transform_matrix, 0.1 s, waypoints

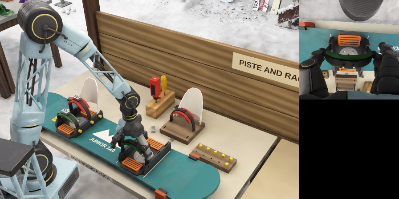R 386 -259 146, -1 0 -100, 29 96 -1, 136, tips 0 -82 177, 30 95 176, 0 78 179, -30 95 176. Base. Camera -652 -810 1239, 75 33 -58, 36 -93 -6
matrix: -0.958 0.285 -0.010 0.386 0.285 0.958 -0.004 -0.259 0.008 -0.007 -1.000 0.146; gripper: 0.136; thumb: 0.000 -0.082 0.177; index: 0.030 0.095 0.176; middle: 0.000 0.078 0.179; ring: -0.030 0.095 0.176
base: 0.000 0.000 0.000

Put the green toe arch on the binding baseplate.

matrix: -0.958 0.286 -0.004 0.386 0.286 0.958 0.003 -0.259 0.005 0.001 -1.000 0.135; gripper: 0.122; thumb: 0.000 -0.036 0.178; index: 0.030 0.096 0.176; middle: 0.000 0.008 0.172; ring: -0.030 0.095 0.175
